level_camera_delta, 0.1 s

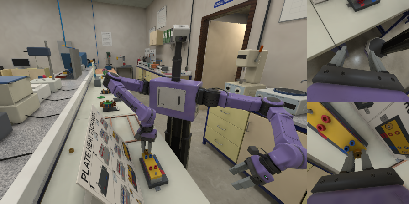R -27 493 627, 0 100 0, -96 0 27, 24. L 343 473 433, -63 74 23, 35 1 94, 67. Base. Camera 1505, 1 33 94, 100 -2 0

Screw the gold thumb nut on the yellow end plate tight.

R499500499500580500492 L500500500 B500500500
